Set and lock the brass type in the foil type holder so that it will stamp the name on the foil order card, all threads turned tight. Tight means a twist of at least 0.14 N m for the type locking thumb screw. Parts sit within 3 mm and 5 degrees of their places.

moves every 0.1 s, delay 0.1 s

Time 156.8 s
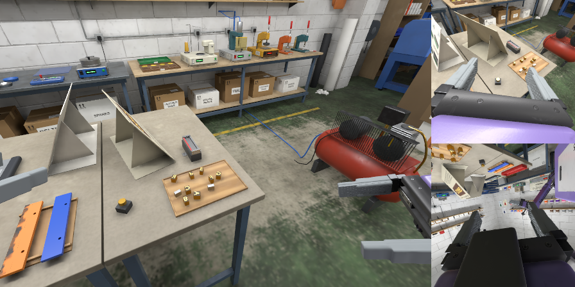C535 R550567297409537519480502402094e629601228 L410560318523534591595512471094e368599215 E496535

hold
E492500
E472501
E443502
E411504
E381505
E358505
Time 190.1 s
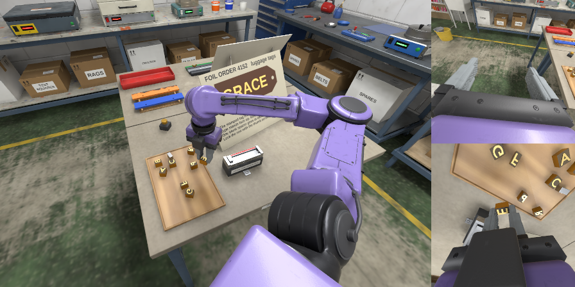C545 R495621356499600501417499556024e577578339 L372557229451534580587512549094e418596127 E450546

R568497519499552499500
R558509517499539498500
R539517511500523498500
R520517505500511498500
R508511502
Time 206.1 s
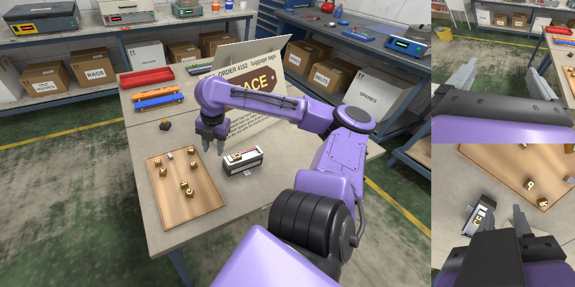C545 R493622360501600499401501517038e574573341 L372557228450534580586512549094e418596126 E450546

R453504495501438502500e459457516
R452504495501438502500
R452504495500438502500
R451505494500438502500
R449506494500438501500
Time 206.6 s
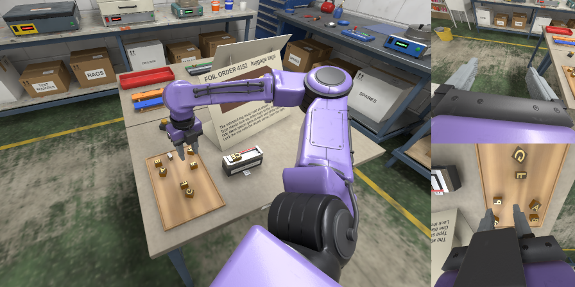C545 R474623358501600500423501437038e559558346 L372557228450534580586512549094e418596126 E450546

R446511493500441501500e447496509
R445516494500445501500e446505508
R457522495500459502500e459511506
R473524497500475502500
R489518499500489502500
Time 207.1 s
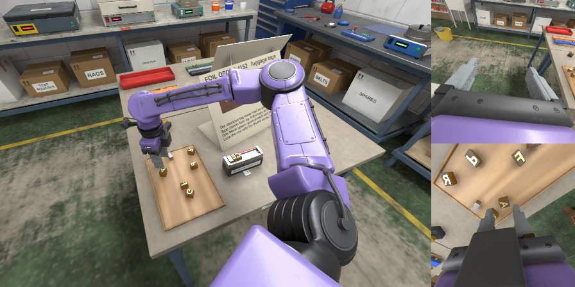C545 R452631354501600500494500400038e534557350 L372557228450534580587512549094e419596126 E450546

hold
R500503501
hold
hold
R499511500500499500496
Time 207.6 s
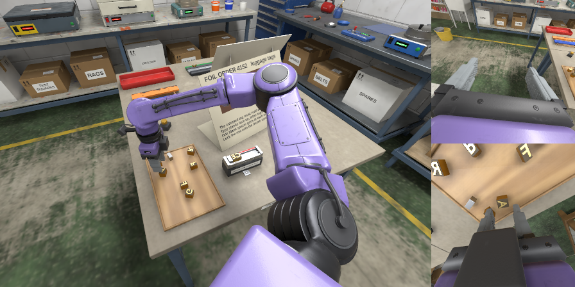C545 R451634355500600500498500400038e533558351 L372557228450534580587512549094e418596126 E450546

R499521500
R499525500
R499522501
R499514500
R500508500
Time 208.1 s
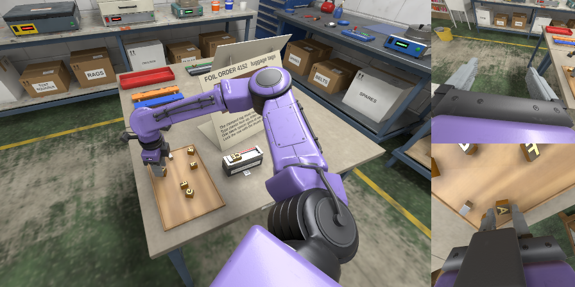C545 R450642355500600500499500400034e530561351 L372557228450534580587512549094e418596126 E450546

hold
hold
hold
R500500500500499500466
hold
hold
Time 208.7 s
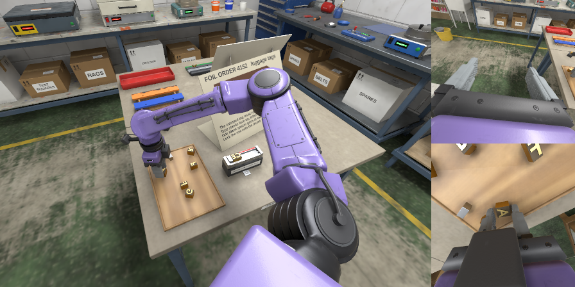C545 R450643355500600500499500400025e530562351 L372557228450534580587512549094e418596126 E450546

hold
R500498500
R500486500500501500500
R501471500500504500500
R509454501500517500500
R519445502500533500500e525478494
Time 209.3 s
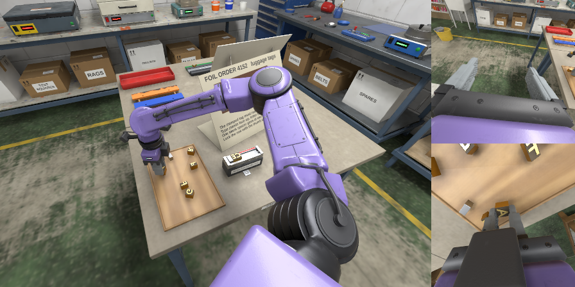C545 R451637355500600500496500400024e533558350 L372557228450534580587512549094e418596126 E450546

R534450505500547500500e539482493
R546463506500554499500e547490492
R553479507499557499500
R554489508499558499500
R553496507499559499500
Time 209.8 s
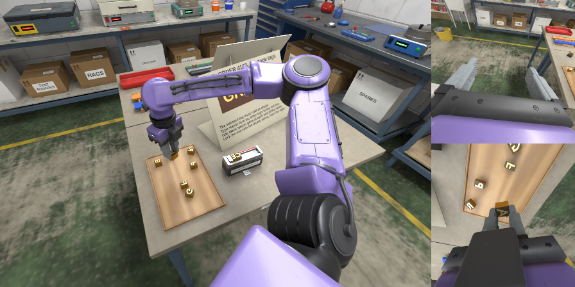C545 R465620357499600501437500422025e549553348 L372557229450534580587512549094e418596127 E450546

R552499507499559498500
R551500506499559498500
R550500506499559499500
R551501507499559499500
R553501507499558499500e535569479
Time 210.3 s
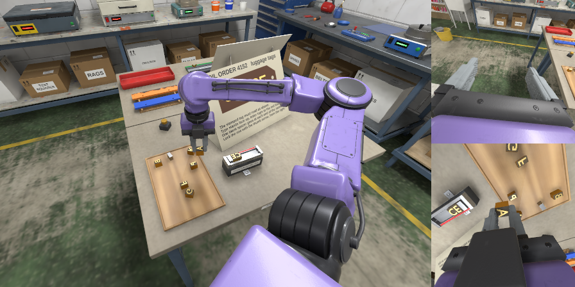C545 R490619360499600500401499510025e575572341 L372557229451534580587512549094e418596127 E450546

R557502508499558498500e529566473
R562503509499558497500e529550467
R562505509499553498500
R559510509499544498500
R544515507500529498500e520515471
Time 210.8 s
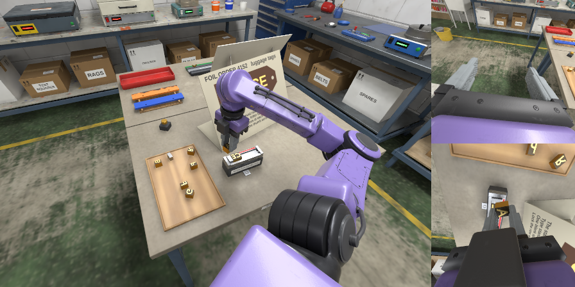C545 R515620364499600500442500581024e587596326 L372557228451534580587512549094e418596126 E450546

R526518504500515498500
R511513502
hold
R501501500
hold
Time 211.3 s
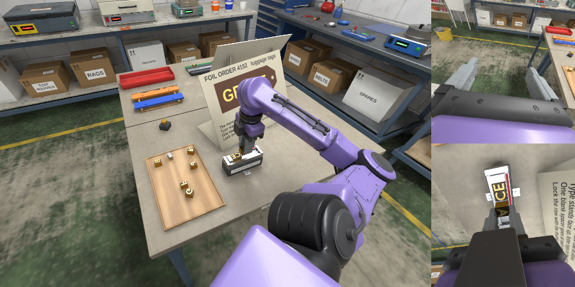C545 R525625365500600500458501591024e590598321 L372557228450534580587512549094e418596126 E450546

hold
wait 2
R500501500
R500502500500501501500
R501504500
R500506500
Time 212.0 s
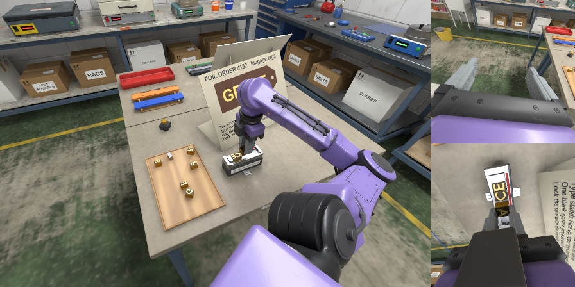C545 R525626365500600500459500591024e590599321 L372557228450534580587512549094e418596126 E450546

R500507500
R500507500
R500506500
R500506500
R500506500
